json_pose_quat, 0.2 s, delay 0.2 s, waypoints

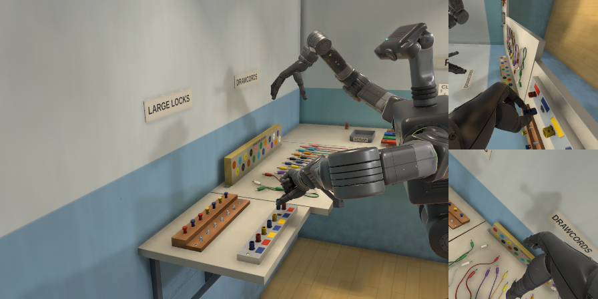R 479 -293 325, 0 0 -100, 100 0 0, 96, tips 15 -12 123, 21 106 124, 4 106 125, -13 107 122, -28 104 102. L 450 97 67, 74 -8 -67, 10 99 -1, 3, tips 17 -34 125, 16 -59 126, 7 -44 67, -10 -42 59, -22 -41 54. Base. Camera 266 1295 583, 28 -92 -28, -96 -28 -4
{"right": {"position": [0.479, -0.293, 0.325], "rotation": [0.000, 0.707, 0.707, 0.001], "gripper": 0.096, "thumb": [0.015, -0.012, 0.123], "index": [0.021, 0.106, 0.124], "middle": [0.004, 0.106, 0.125], "ring": [-0.013, 0.107, 0.122], "little": [-0.028, 0.104, 0.102]}, "left": {"position": [0.450, 0.097, 0.067], "rotation": [0.404, 0.045, 0.913, -0.024], "gripper": 0.003, "thumb": [0.017, -0.034, 0.125], "index": [0.016, -0.059, 0.126], "middle": [0.007, -0.044, 0.067], "ring": [-0.010, -0.042, 0.059], "little": [-0.022, -0.041, 0.054]}, "base": [0.000, 0.000, 0.000]}

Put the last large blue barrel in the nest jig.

{"right": {"position": [0.480, -0.294, 0.325], "rotation": [0.000, 0.707, 0.707, -0.001]}, "left": {"position": [0.450, 0.097, 0.059], "rotation": [0.404, 0.046, 0.913, -0.023], "gripper": 0.000, "thumb": [0.016, -0.042, 0.123], "index": [0.017, -0.051, 0.124], "middle": [0.007, -0.044, 0.065], "ring": [-0.010, -0.042, 0.058], "little": [-0.021, -0.041, 0.054]}, "base": [0.001, 0.000, 0.000]}
